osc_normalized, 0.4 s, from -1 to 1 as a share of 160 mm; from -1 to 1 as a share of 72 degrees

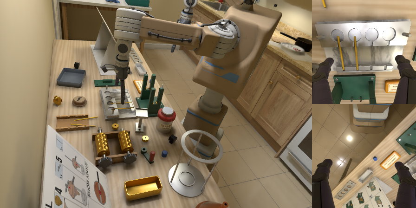R 280 -40 245, 0 0 -100, 0 100 0, 126, tips 0 -74 146, 0 74 147. L 371 330 75, 0 0 -100, 77 -63 0, 126, tips 0 74 146, 0 -73 147. Base. Camera -140 1016 671, 33 -73 -59, -83 -52 18

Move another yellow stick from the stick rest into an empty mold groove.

[0.000, 0.000, 0.000, 0.000, 0.000, 0.000, -1.00, 0.000, 0.000, 0.000, 0.000, 0.000, 0.000, 0.025, 0.241, -0.003, 0.002, 0.001, 0.017, -0.51, 0.000, -0.071, 0.001, 0.000, 0.088, 0.000, 0.000, 0.000, 0.000]
